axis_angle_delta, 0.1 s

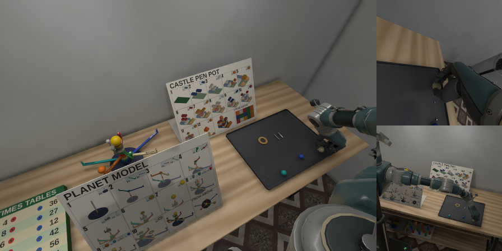R 283 -743 44, -1 0 -100, -50 -87 0, 14, tips 15 33 124, 24 60 125, 7 64 125, -10 41 61, -21 40 55. Base. Head -24 50. Camera 122 -39 706, 59 -26 -77, -41 -91 0

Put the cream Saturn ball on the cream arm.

position: 0.3 0.5 0.1; rotation: 0.03 0.03 1.00 2.0; gripper: 0.0; thumb: 0.0 0.3 -0.1; index: 0.0 -0.1 0.0; middle: 0.0 -0.3 -0.1; ring: 0.0 0.0 0.1; little: 0.0 -0.1 0.0
